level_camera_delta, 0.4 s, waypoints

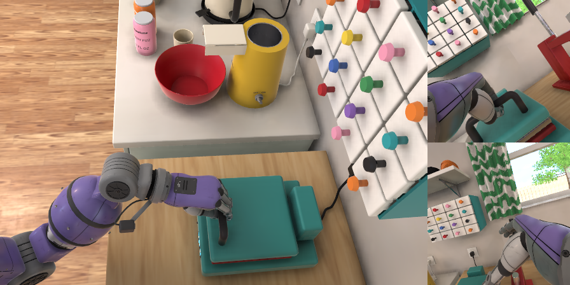R 3 462 16, 34 53 78, 93 -33 -18, 96, tips 15 -12 123, 21 106 124, 4 106 125, -13 107 122. L 77 717 288, 58 81 -6, -81 59 3, 0, tips 15 -44 122, 17 -52 124, 7 -45 63, -10 -43 56. Camera 838, 6 84 54, 100 -8 0

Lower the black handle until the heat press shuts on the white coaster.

R499500500500500500500 L498497500500500500500t500501500i500498500m500500500r500501500
